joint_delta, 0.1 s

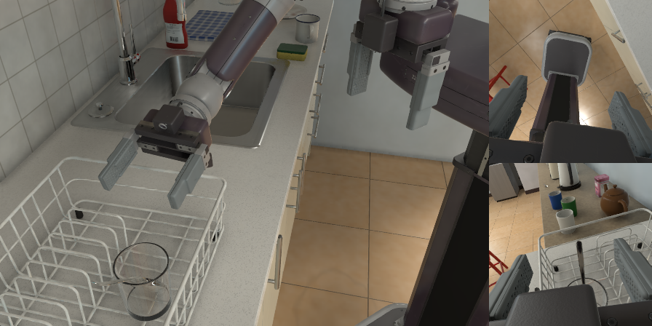R joints 7 27 84 27 119 51 -144, 646 -112 238, 78 58 -23, 59 -80 0, 94. L joints -31 13 2 116 0 48 31, 350 14 339, 0 0 -100, 0 -100 0, 94. Torso joints 905. Camera 776 355 616, -43 -69 -59, -85 53 0

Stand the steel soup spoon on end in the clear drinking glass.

R517452524526482513506500 L500500500500499500500500
